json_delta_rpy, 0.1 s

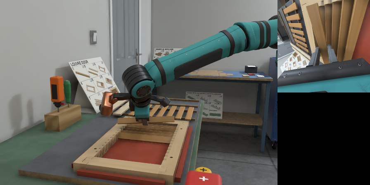R 714 63 86, -7 -66 -75, -3 75 -66, 25. Camera 662 1038 387, 8 -98 -20, -100 -8 0

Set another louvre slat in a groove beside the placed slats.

{"arm": {"position": {"x": -0.4, "y": 9.1, "z": -6.4}, "rotation": {"roll": -0.7, "pitch": -0.2, "yaw": -1.2}, "grip": 0.00}}
